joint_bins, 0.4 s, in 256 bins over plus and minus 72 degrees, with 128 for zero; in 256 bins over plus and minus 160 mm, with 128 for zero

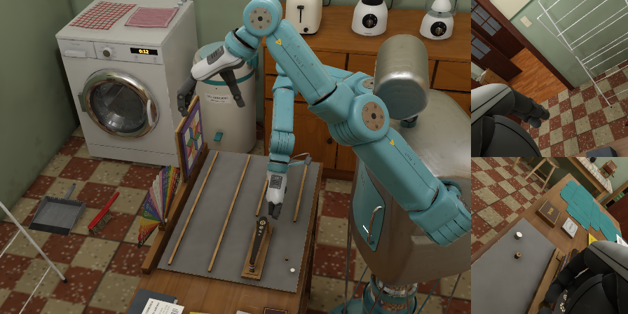R joints 91 59 -113 132 57 -37 19, 355 -137 91, 0 -1 -100, 41 91 -1, 2, tips 18 33 106, 19 58 108, 7 44 66. L joints 142 -13 -48 11 52 -105 22, 534 51 636, 0 0 -100, -100 0 0, 96, tips 15 12 123, 21 -106 124, 4 -106 125. Torso joints 313. Base. Camera 574 945 1225, -7 -77 -63, -99 12 -4

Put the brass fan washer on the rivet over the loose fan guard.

109 106 149 130 90 81 202 1 128 128 128 128 128 128 128 129 127 128 128 128 128 128 128 128 255 128 128 128 128 128 128 128 128 128 128 128 128 128
